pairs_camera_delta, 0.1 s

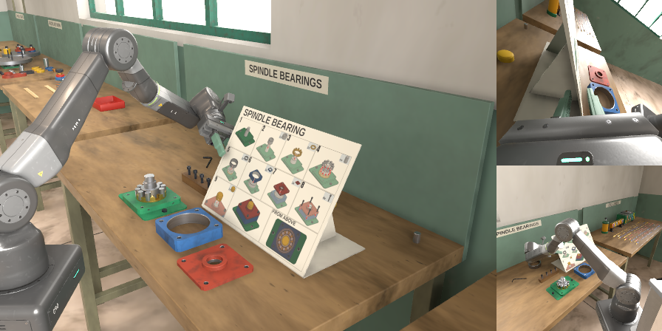R -58 -33 1265, 30 71 -64, -72 -27 -64, 30. Base. Camera 576, -2 -93 -37

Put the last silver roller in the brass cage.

position x=-4 y=-9 z=+8 rotation rx=-0.1 ry=+0.0 rz=-0.1 | base forward=+0 left=+0 turn_left=+0.0
